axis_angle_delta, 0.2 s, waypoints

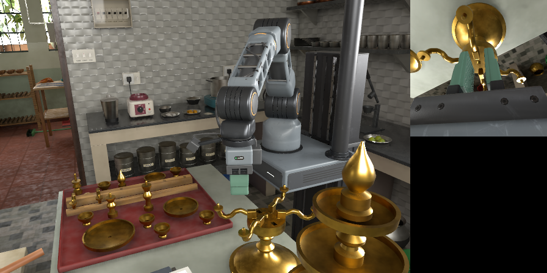R 429 374 203, -1 1 -100, -43 -90 0, 19. Base. Camera 727 946 528, -34 -89 -31, -93 37 -3

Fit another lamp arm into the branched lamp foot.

position: 3.4 -4.4 1.7; rotation: -0.59 -0.59 0.56 1.8; gripper: 3.4
base: 0.0 0.0 0.0
